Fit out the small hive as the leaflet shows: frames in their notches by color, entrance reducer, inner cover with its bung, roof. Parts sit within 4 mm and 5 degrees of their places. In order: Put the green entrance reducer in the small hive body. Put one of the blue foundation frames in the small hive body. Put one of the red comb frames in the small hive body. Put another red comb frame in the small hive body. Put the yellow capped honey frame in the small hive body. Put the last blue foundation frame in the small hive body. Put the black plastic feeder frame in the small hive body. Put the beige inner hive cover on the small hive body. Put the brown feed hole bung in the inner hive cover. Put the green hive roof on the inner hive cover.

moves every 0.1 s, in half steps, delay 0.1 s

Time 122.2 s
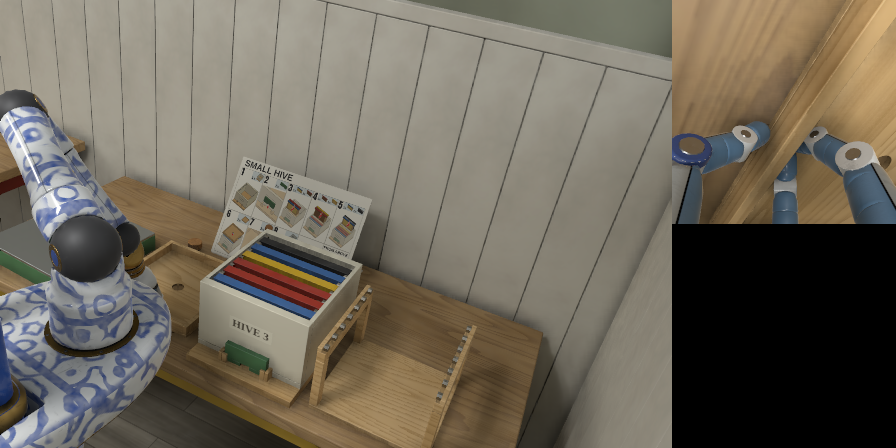C529 R408743544511596526539472588012t500479647i508506648m491506648e358615520

Rt500512495i486491490m514491490
Rt500522489i475484479m525484479
Rt500528483i468480468m532480468
Ri469480470m530481471
hold
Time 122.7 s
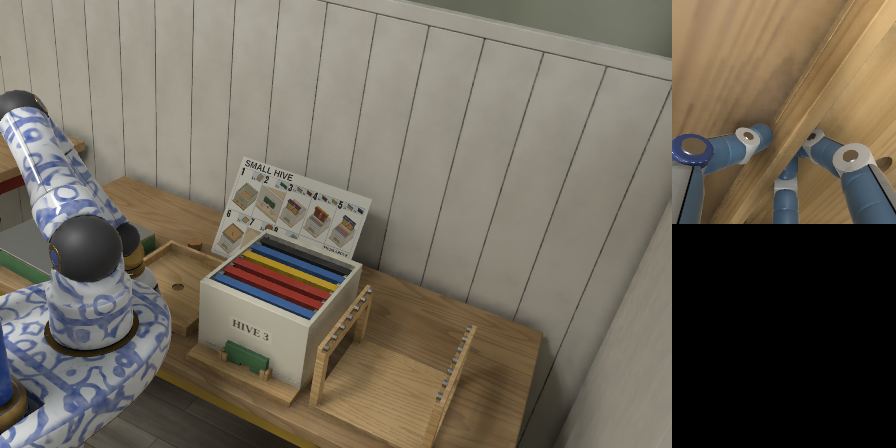C529 R408743544511596525539472588005t500483645i505505646m495505645e358615520

hold
R500496500
R501488502
R501472504
R502458506
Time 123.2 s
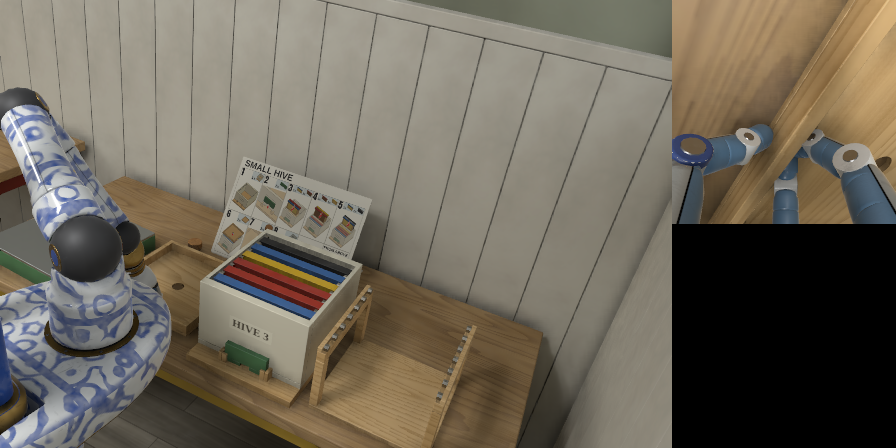C529 R408741545511596525539473588005t500483645i505505646m495505645e360612520

R502450506
R503448507500502500500e529440480
R504450509496502501500m530480471
R504452511493500503500t500525486
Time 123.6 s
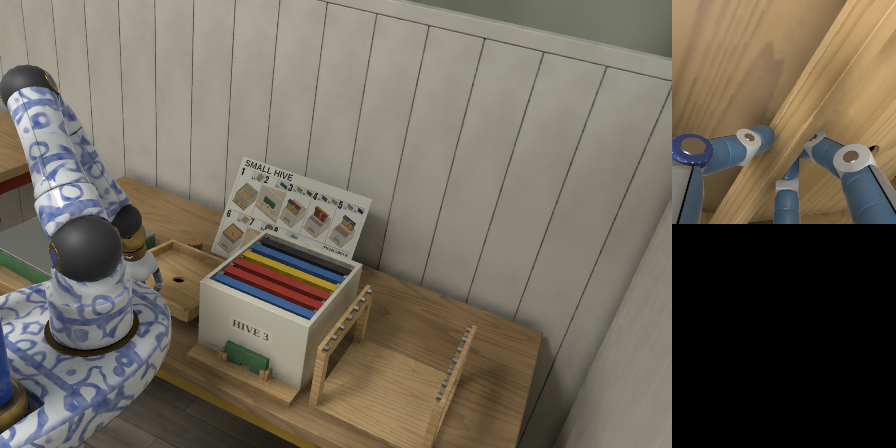C529 R409730546510597523540475588006t500484644i505506646m495506646e369597517

R506460510493500503500
R503470503489500504500e596450498
R503472507491500504500e609456497
R504468522497500503500e547474488
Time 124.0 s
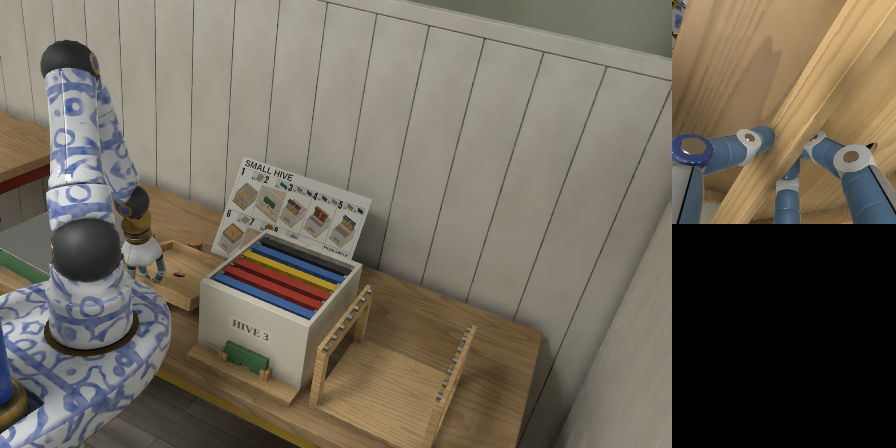C529 R410724547507599515541484590006t500484644i505507646m495507646e391585517

R506460526493500505500e459496478
R506444526481498507500e428508477
R516432530474500510500t500524486e446514489
R523432536472500511500e464526508
